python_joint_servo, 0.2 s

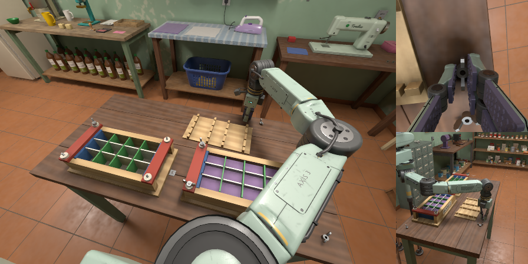R joints 40 94 -91 68 -85 90 -50, 858 -57 23, 0 0 -100, 98 -19 0, 12. Torso joints 619. Base. Camera 232 21 548, 65 18 -74, 27 -96 0
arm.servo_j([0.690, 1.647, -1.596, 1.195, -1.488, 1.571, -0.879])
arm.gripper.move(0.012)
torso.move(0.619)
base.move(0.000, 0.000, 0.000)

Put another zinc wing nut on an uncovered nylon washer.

arm.servo_j([0.693, 1.675, -1.578, 1.202, -1.469, 1.597, -0.873])
arm.gripper.move(0.007)
